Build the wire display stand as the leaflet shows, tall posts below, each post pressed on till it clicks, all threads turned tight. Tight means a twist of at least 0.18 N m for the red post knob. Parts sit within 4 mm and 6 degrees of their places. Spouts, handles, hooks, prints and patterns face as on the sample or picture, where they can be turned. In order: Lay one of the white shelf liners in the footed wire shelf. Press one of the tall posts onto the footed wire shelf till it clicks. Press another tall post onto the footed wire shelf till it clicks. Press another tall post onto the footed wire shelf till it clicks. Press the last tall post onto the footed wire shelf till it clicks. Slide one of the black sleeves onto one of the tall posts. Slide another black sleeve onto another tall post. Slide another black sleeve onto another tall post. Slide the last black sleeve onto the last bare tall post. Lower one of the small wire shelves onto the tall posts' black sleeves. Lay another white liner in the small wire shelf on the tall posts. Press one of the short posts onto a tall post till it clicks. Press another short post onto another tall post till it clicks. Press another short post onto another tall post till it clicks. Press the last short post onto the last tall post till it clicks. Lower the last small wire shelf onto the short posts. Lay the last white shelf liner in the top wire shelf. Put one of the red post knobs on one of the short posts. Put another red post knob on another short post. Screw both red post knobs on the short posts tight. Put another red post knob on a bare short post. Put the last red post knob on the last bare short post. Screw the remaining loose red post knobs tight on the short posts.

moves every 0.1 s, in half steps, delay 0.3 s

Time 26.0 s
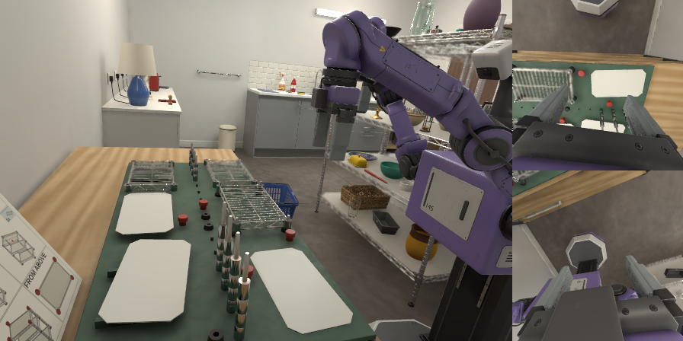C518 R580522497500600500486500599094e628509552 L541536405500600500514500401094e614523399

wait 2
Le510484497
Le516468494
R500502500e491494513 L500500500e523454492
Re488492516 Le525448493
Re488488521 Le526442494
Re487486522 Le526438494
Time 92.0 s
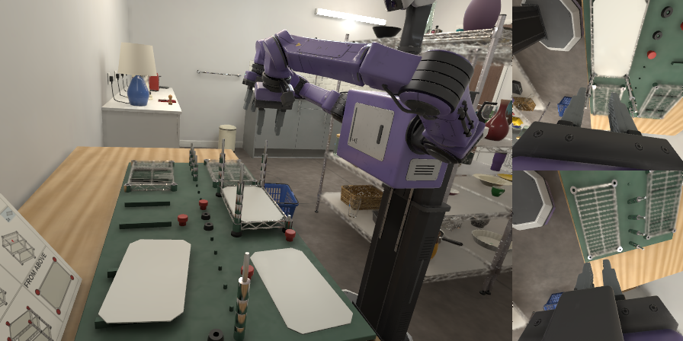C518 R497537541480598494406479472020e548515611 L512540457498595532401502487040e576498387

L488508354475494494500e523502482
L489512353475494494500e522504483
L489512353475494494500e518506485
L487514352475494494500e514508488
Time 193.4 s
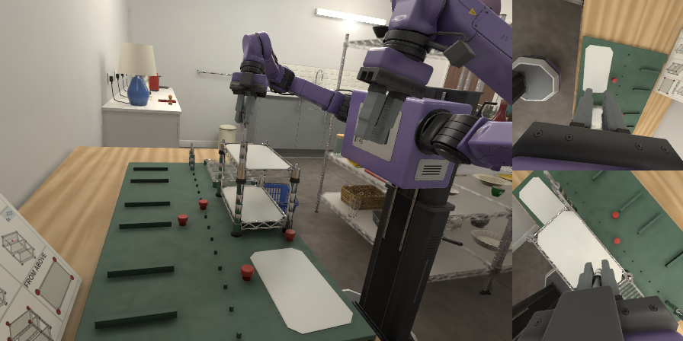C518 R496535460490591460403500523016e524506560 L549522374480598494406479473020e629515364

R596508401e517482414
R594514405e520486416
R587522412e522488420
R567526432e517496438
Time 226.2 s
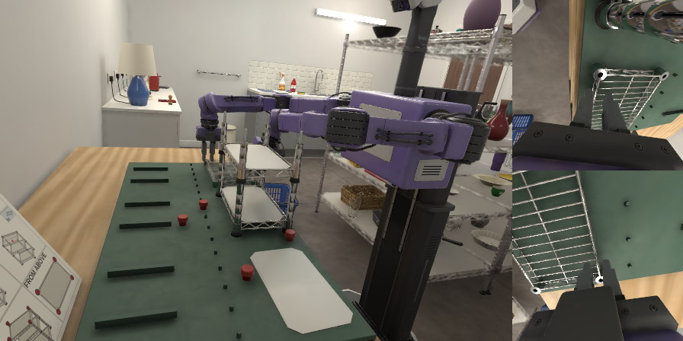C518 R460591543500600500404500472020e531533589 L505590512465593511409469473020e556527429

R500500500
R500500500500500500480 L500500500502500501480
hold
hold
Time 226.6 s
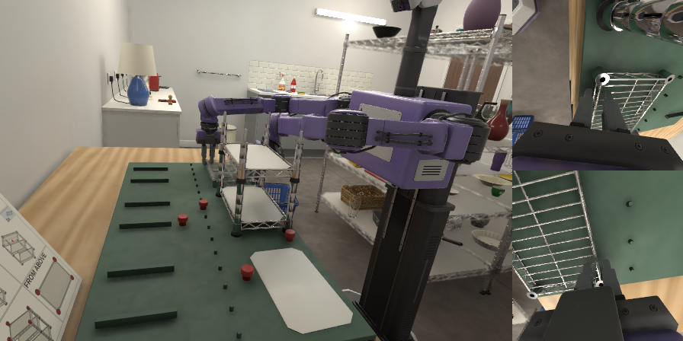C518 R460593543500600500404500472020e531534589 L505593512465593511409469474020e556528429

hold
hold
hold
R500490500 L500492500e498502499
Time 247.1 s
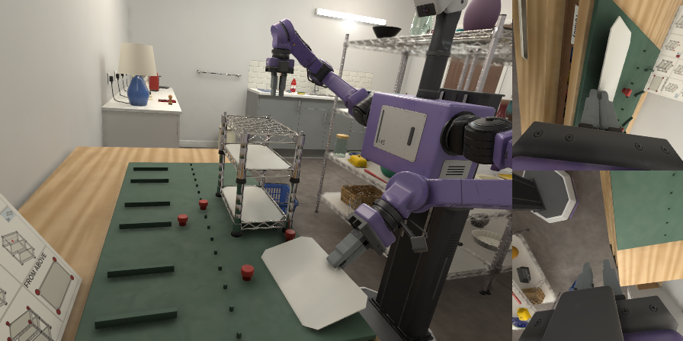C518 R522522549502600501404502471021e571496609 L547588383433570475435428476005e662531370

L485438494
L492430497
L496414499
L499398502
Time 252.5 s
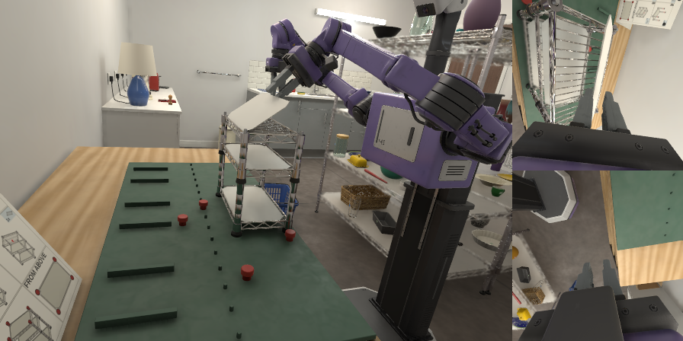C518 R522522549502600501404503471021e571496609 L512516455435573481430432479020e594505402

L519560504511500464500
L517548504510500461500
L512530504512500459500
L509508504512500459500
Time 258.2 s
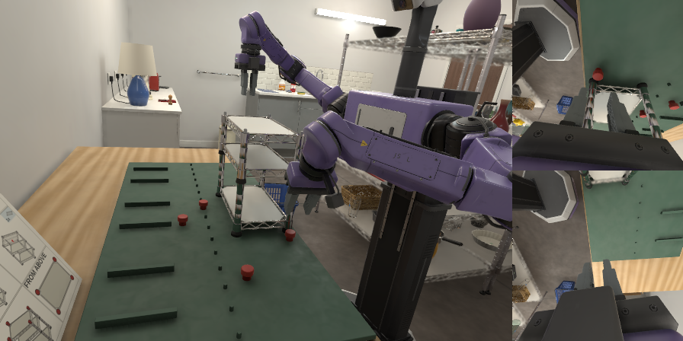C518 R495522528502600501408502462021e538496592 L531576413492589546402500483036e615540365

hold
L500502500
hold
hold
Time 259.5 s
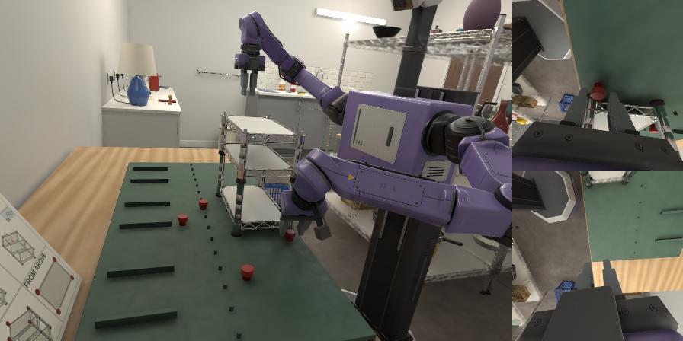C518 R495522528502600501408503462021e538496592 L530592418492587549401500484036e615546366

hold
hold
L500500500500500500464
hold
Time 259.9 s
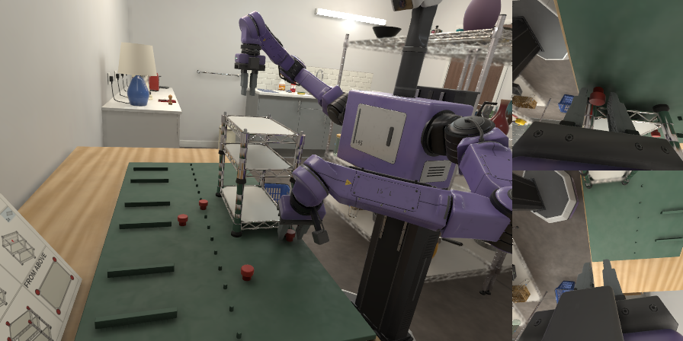C518 R495522528502600501408503462021e538496592 L530595419492587549401500484036e614548367

hold
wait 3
L500486500
L501472498
L505454496
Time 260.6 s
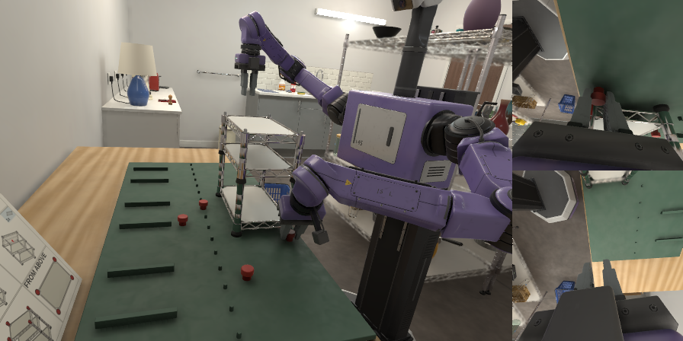C518 R495522528502600501408503462021e538496592 L530595419492587549401500484024e614548367

L511442495500498500500
L526424494500494500500
L544408499500492500500e543462481
L562400509500490500500e555460480
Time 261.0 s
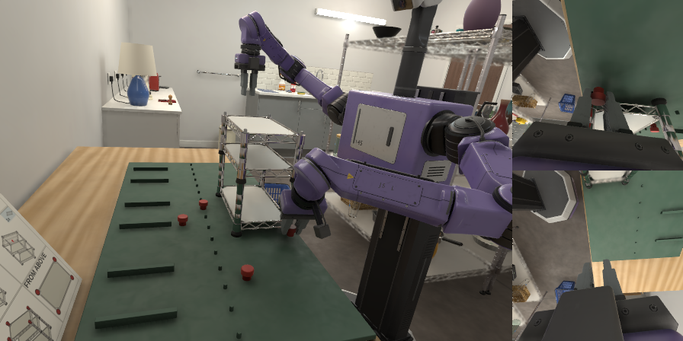C518 R495522528502600501408503462021e538496592 L531590419492587549401500484024e614547366

L574396520500488500500e561458482
L573396535501486498500e551456487
L573398546501484498500e540458492
L563398559501484498500
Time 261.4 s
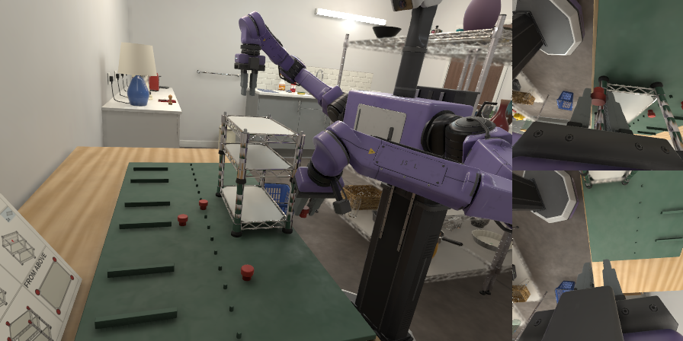C518 R495522528502600501408503462021e538496592 L538575419489587549402499479024e620541364

L553400571501484498500
L537400583501482498500
L522404591501482498500
L502410597500482500500e420462512
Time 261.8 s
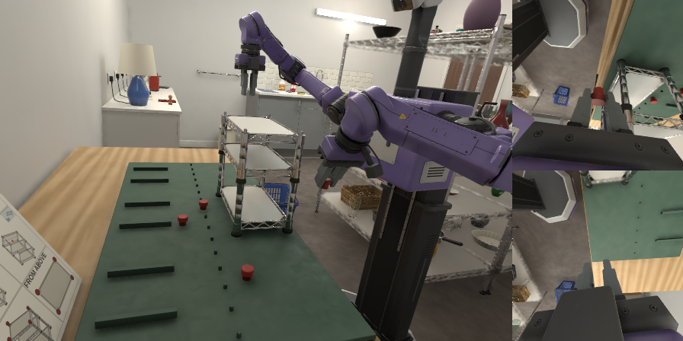C518 R495522528502600501408503462021e538496592 L549558427485587547405499470024e628534362

L485416602502482501500e399456525
L468422605502482501500e387452535
L452428606502482501500e382448546
L439436604502482501500e381444561
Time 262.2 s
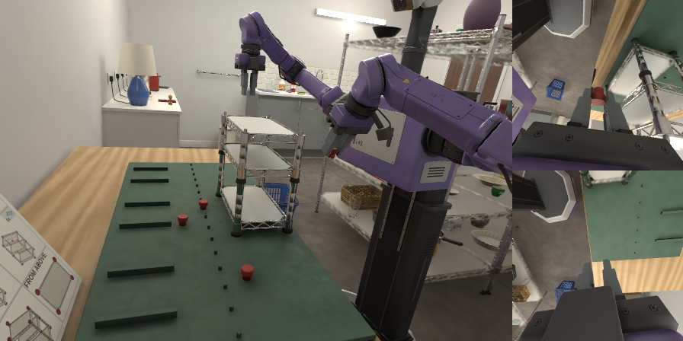C518 R495522528502600501408503462021e538496592 L552543442480587545408500461024e621527362

L429442601502482501500e390440569
L419448597502482501500e399442578
L413454595502482501500e407446584
L406462592502482501500e414452591
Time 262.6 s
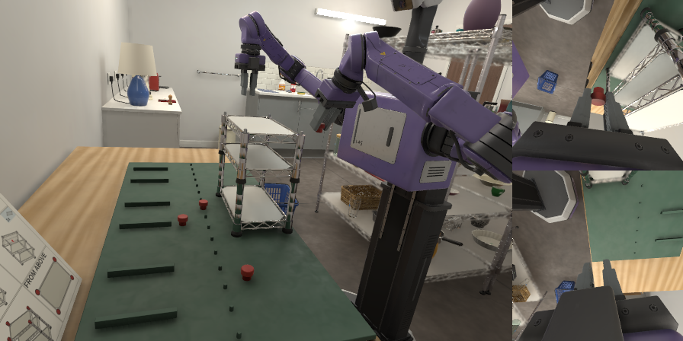C518 R495522528502600501408503462021e538496592 L544531458476587543412500452024e602519369

L401468589500484503500e422460594
L398476582500486503500e430468595
L404484574500488503500e438480591
L422496555502490501500
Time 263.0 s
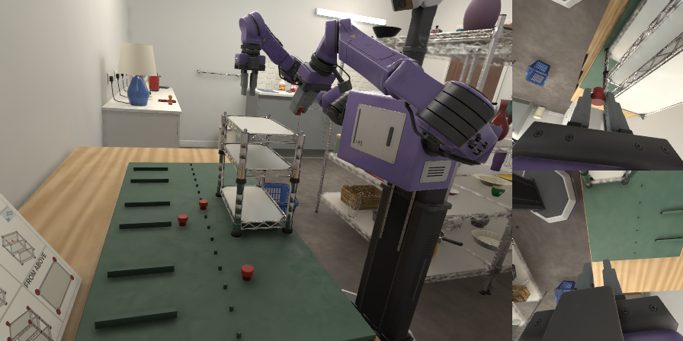C518 R495522528502600501408502462021e538496592 L530524474472587541418501443024e585509382

L445506537
L467508519502496501500
hold
hold
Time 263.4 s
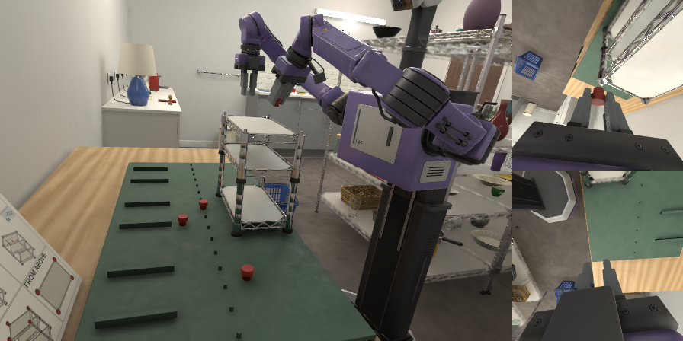C518 R495522528502600501408503462021e538496592 L515521486470587539421500438024e575505397

hold
hold
L500508500
L500518500
L501524498
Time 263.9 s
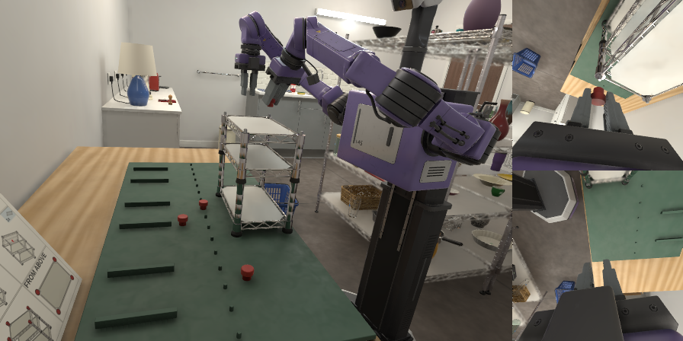C518 R495522528502600501408503462021e538496592 L512522487469587539422500437024e573505400

L501526498
L498524499
L500522500
L500518500
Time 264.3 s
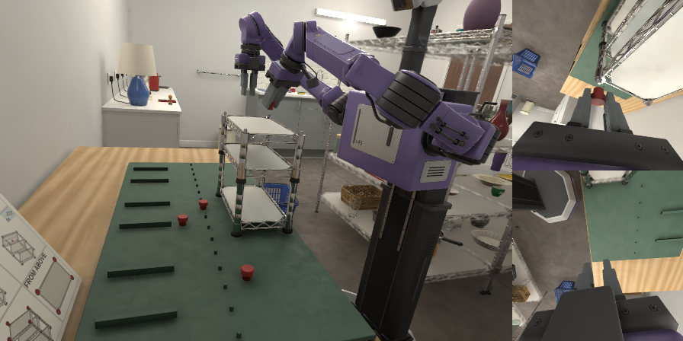C518 R495522528502600501408503462021e538496592 L512525487469586539422500437024e573506400

L500514500e497514498
hold
hold
hold
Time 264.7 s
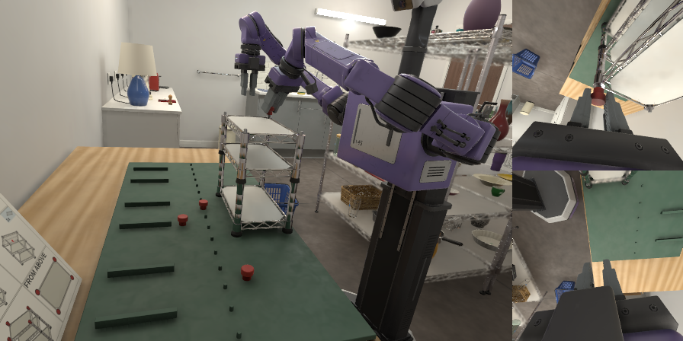C518 R495522528502600501408503462021e538496592 L512529487469587539422500437024e573508399

hold
L501502498499500502518
hold
hold
L500500500
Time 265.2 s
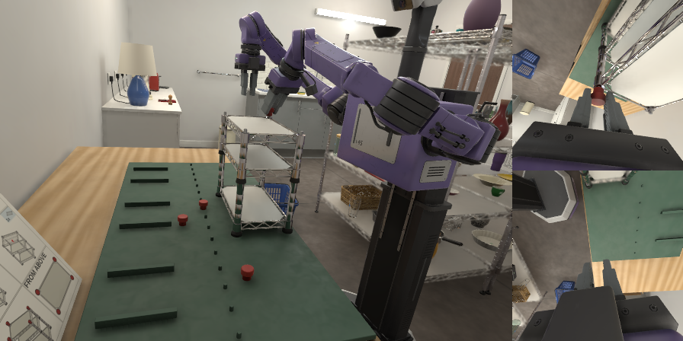C518 R495522528502600501408502462021e538496592 L512529487469586539422500437024e572509399

L501492498
L505480493
L508462486
L512448476500498497500
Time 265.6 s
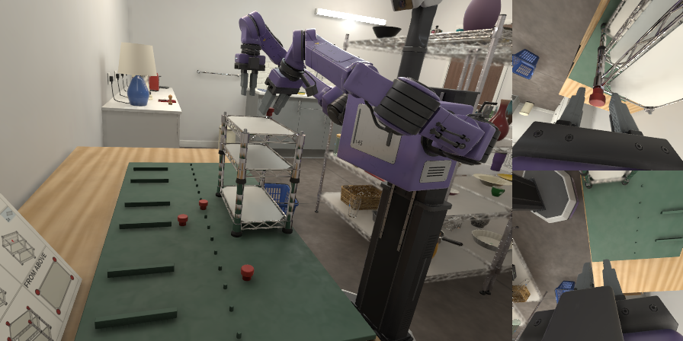C518 R495522528502600501408503462021e538496592 L512530487468586539422499437042e572509399

L511446454499496494500e520472485
L508454423497494493500e527484468
L500470392497490490500e535494454
L495484372495488489500e541500446
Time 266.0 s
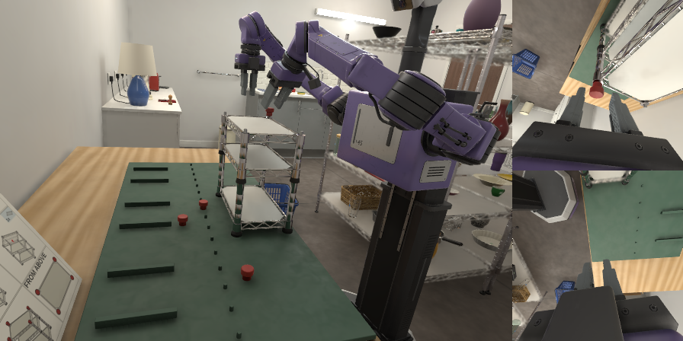C518 R495522528502600501408503462021e538496592 L514524485468587538422500437042e574506398

L493498361495486487500e544502445
L491508357493486485500e540508450
L490516358492484484500e539508454
L488522357493482483500e535510461
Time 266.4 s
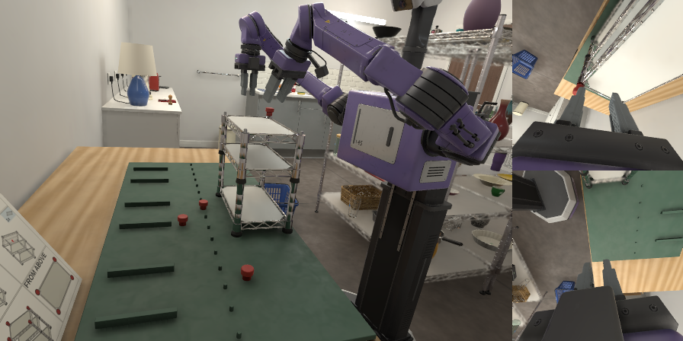C518 R495522528502600501408503462021e538496592 L514519468471589535426503433042e579504392

L487528359493480483500e535510464
L487532359492480484500e529510469
L489536360490480483500e526510474
L489542363490480483500e523512477
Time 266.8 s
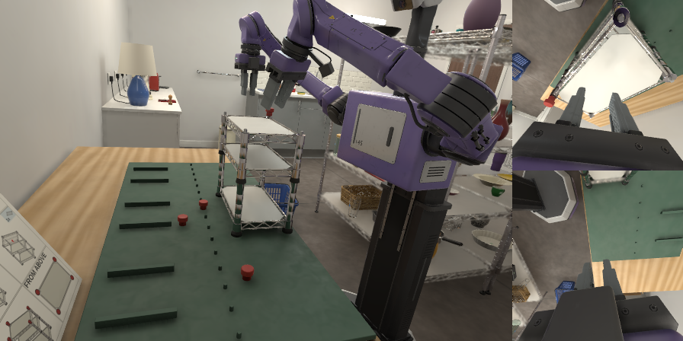C518 R495522528502600501408502462021e538496592 L512521444476592530433506426042e586506384

L488548364490478483500e518516481
L486554368489478485500e513518485
L486562370487478484500e508520489
L487570376486478485500e504522491
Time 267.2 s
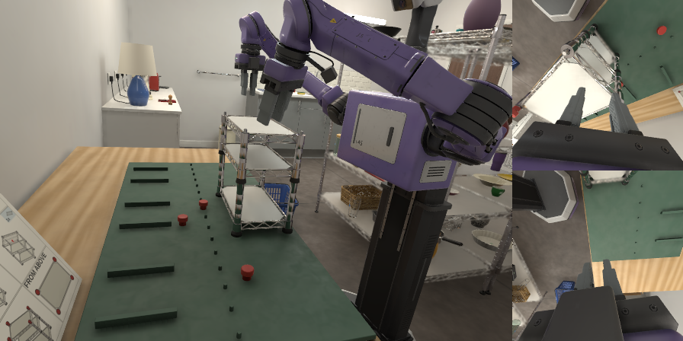C518 R495522528502600501408502462021e538496592 L510527422482596523442509419042e590508379

L488580382488478486500e499526492
L488588389488480486500e496530495
L488600399489480488500e493538495
L488610413488480489500e492544497
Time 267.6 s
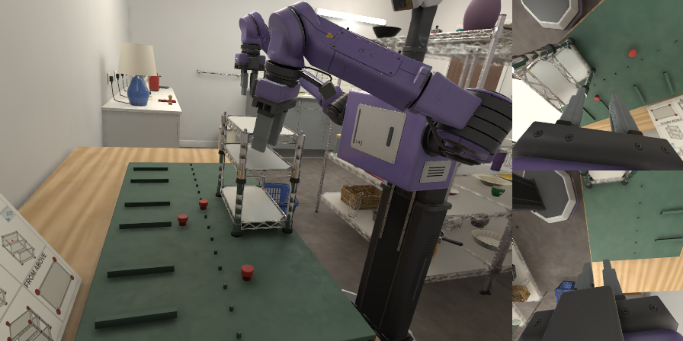C518 R495522528502600501408502462021e538496592 L508537401488598515454508412042e592511377

L491622430488482489500e492550497
L492628448489482492500e492550497
L495632465489484492500e493550500
L498632479490486493500e493552500
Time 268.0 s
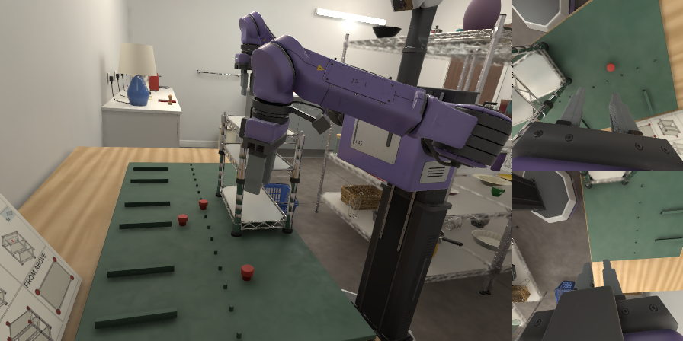C518 R495522528502600501408502462021e538497592 L506554384494599508465505407042e591516376

L500616490492488494500e494546501
L501588496495492497500e496536502
L501556498497494498500
L500528500
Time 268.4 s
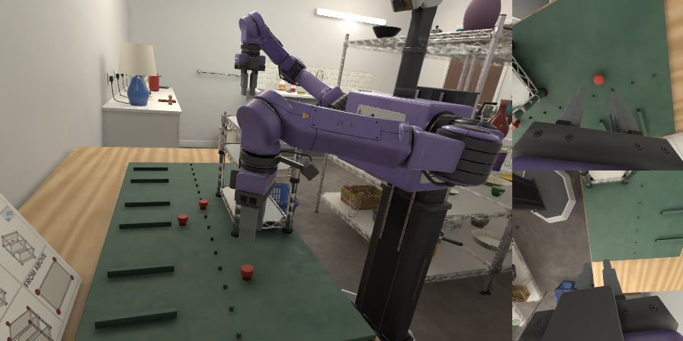C518 R495522528502600501408503462021e538497592 L505575378499600502473502404042e590525376

hold
hold
hold
hold
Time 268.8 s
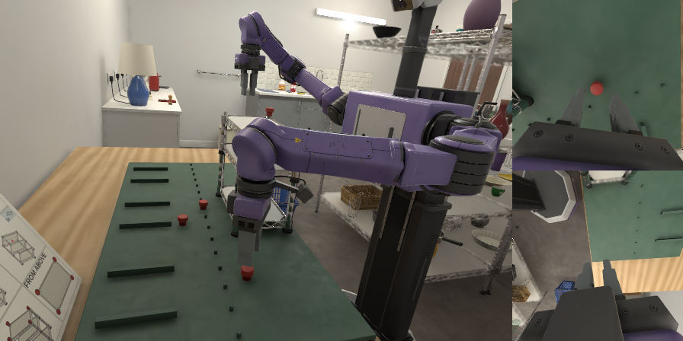C518 R495522528502600501408503462021e538496592 L505585378500600500477500403042e589529376

L502512501
L502526501
L502540501
L502546501
L502542501
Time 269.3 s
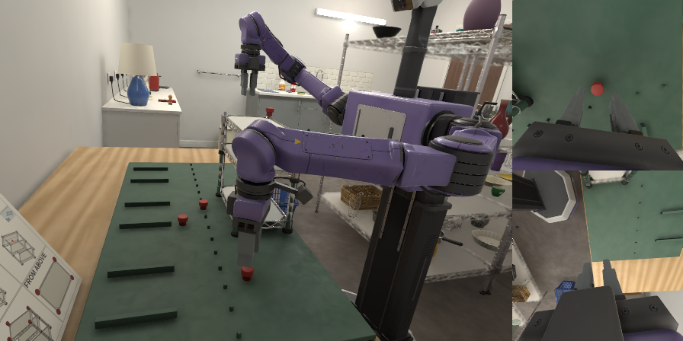C518 R495522528502600501408503462021e538496592 L505586378500600500477500403042e589530376

L502536501
L500522500499502502500
L500510500
hold
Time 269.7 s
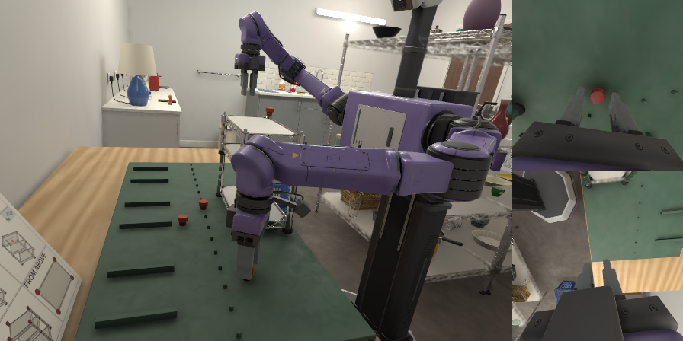C518 R495522528502600501408503462021e538496592 L505593378500600500477500403042e589532376

L500500500500500500500
hold
L500500500500500500460
L500500500500500500460
L500500500500500500470
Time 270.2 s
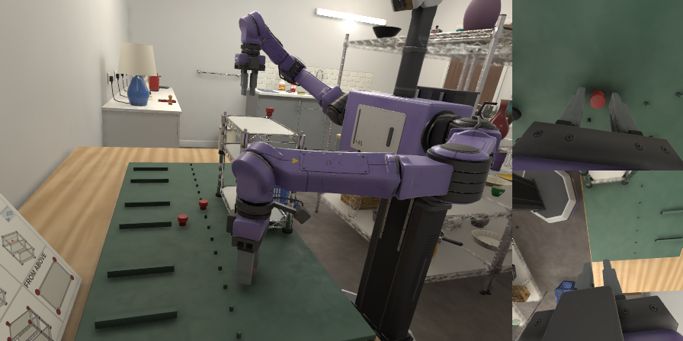C518 R495522528502600501408503462021e538496592 L505595378500600500476500403042e589533376

hold
hold
hold
L500486500
L500470500e501492498
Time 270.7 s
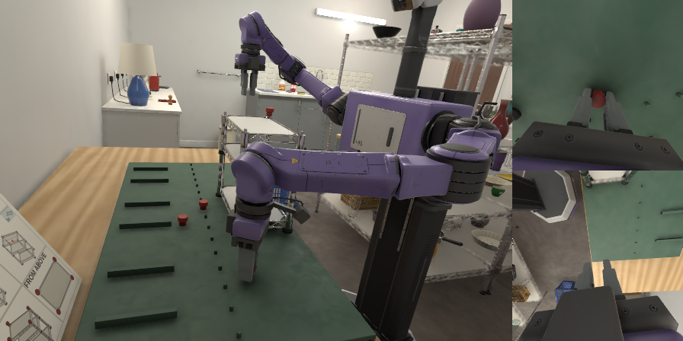C518 R495522528502600501408503462021e538496592 L505595378500600500476500403024e589533376

L502440501e502482497
L500416503
L499394509
L496380517
L494372525e489446512
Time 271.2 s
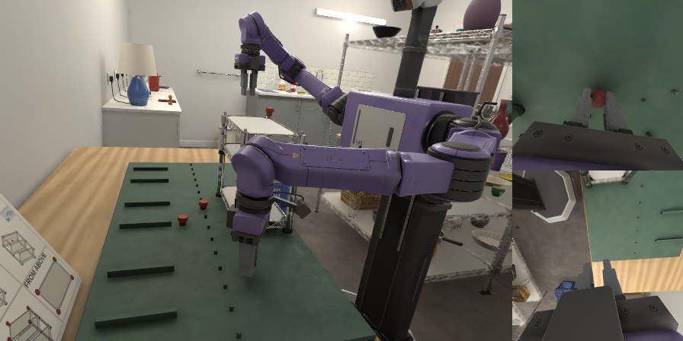C518 R495522528502600501408503462021e538496592 L505591378500600500476500403024e589532376

L493370534
L490372542
L489376551
L486380558e474438540
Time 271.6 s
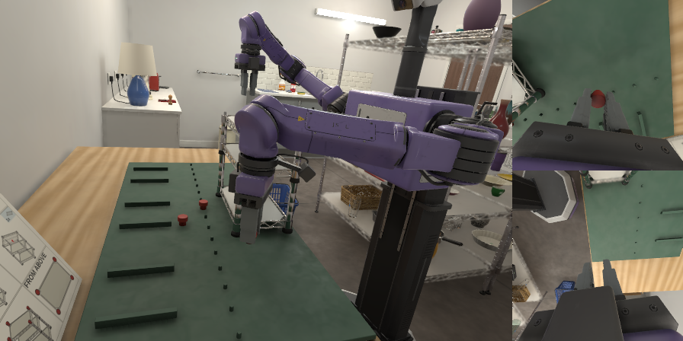C518 R495522528502600501408503462021e538496592 L505572380499600500476500403024e589524377

L486384566e472442546
L484388572e468442556
L482394581e467440565
L479400588e465442573
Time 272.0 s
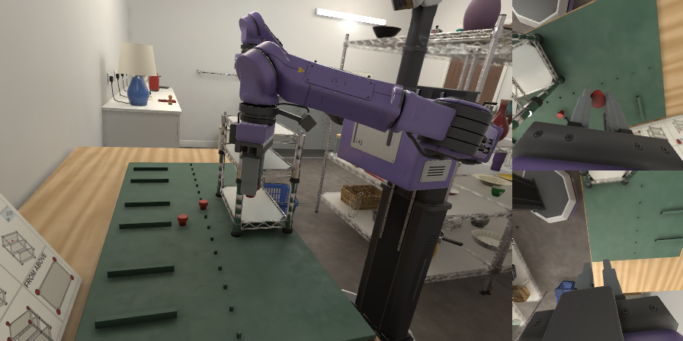C518 R495522528502600501408503462021e538496592 L503552388500600500476500403024e585513381

L479406593e465446581
L478418597e466454586
L479434595e466464586
L482462578
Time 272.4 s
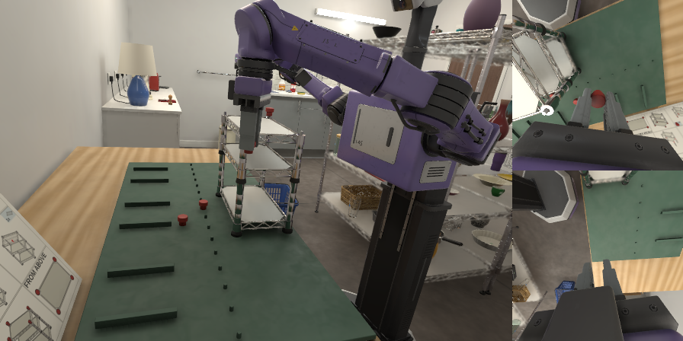C518 R495522528502600501408503462021e538496592 L500534401500600500476500403024e580504391

L488486555
L494502530
hold
hold
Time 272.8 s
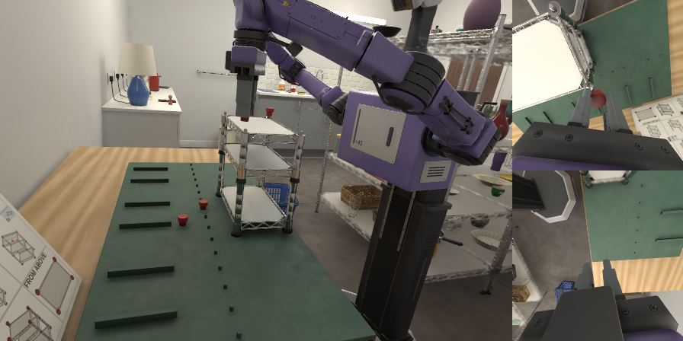C518 R495522528502600501408503462021e538496592 L496523416500600500476500403024e574497405

hold
hold
L506506499
L511512498
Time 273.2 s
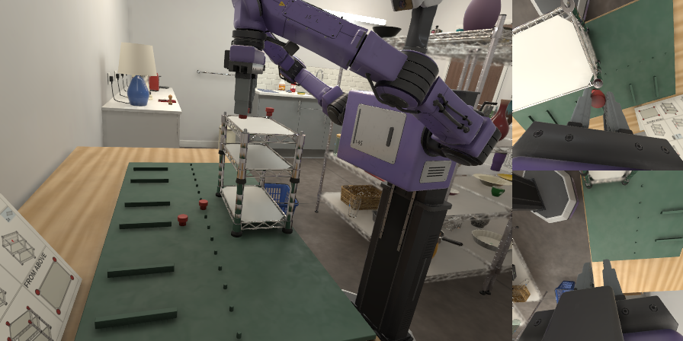C518 R495522528502600501408503462021e538496592 L495523419500600500476500403024e573497407

L514522498
L512526496
L508526499
L503522500
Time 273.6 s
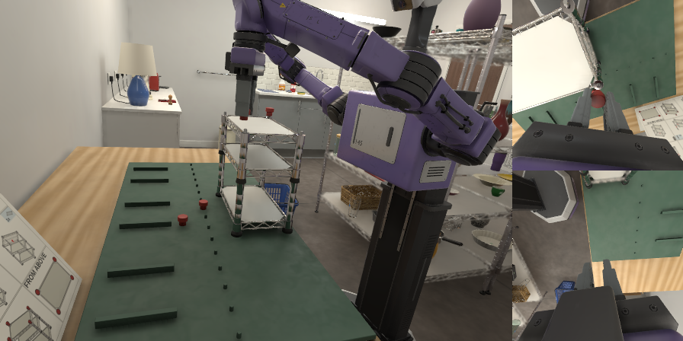C518 R495522528502600501408503462021e538496592 L496524420500600500476500403024e574497405

L500518500
L500514500
hold
hold
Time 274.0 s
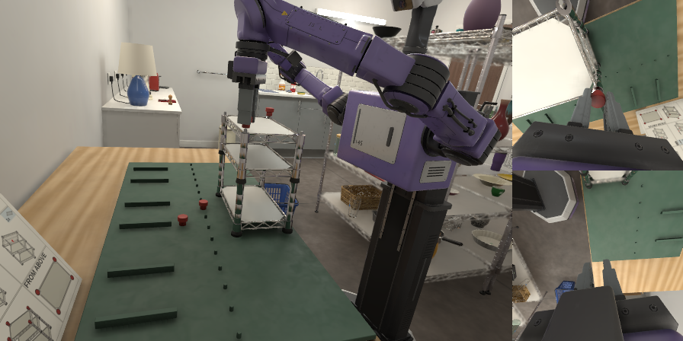C518 R495522528502600501408503462021e538496592 L498528419500600500476500403024e575499401

L502502501
hold
hold
hold
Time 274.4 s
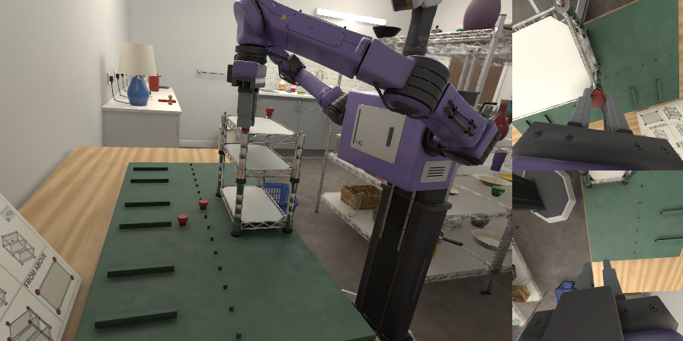C518 R495522528502600501408503462021e538496592 L498530419500600500476500403024e575499400

R505498489500498500522
R513496475
R524494448500492500500
R534492424499488502500
R544492403499482502500
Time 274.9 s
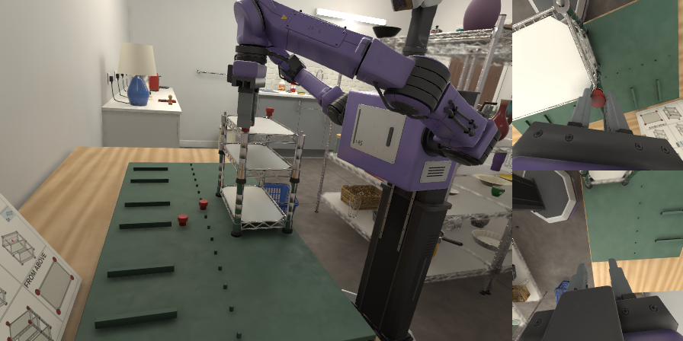C518 R495522527502600501408503462043e538496592 L498530419500600500476499403024e576499400

R549494393499480502500e477472439
R552496385499478502500
R553498383496478502500
R551500386496478502500
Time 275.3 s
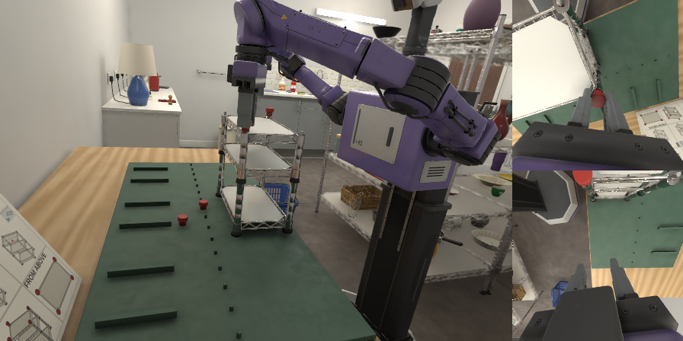C518 R501521515501600502411502455043e536492587 L498530419500600500476499403024e576499400

R547502396497482500500
R538504419497486500500e483488441
R526506442
R515506469
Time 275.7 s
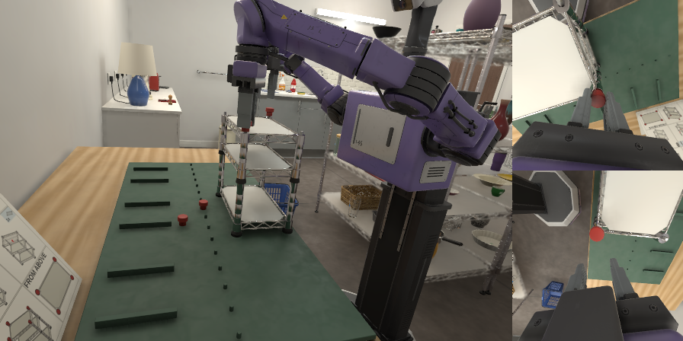C518 R509521496500600501417500444043e533487575 L498530419500600500476500403024e576499400

hold
R502500497500498500500
hold
R502500501
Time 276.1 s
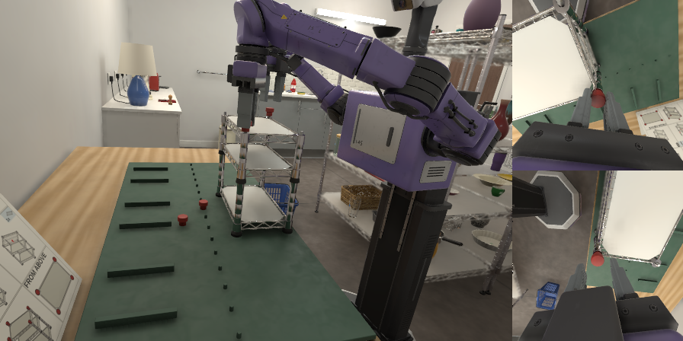C518 R513522487500600500419500441043e531485567 L498530419500600500476500403024e576499400

R502500501
hold
R500500500500500500493
R500508500
R500516500
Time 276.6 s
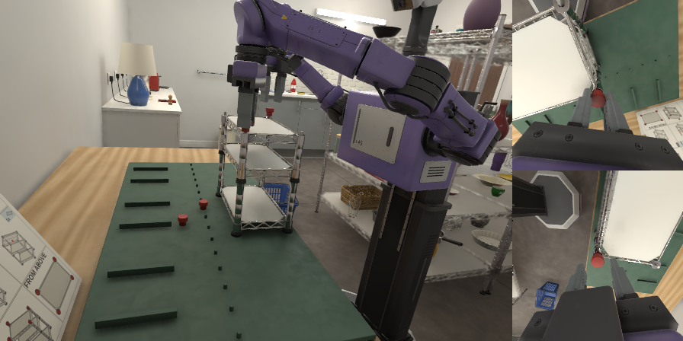C518 R513522486500600500420500440043e530485566 L498530419500600500476500403024e576499400

R502528501
R500536503
R502536501498500499500
R500530500
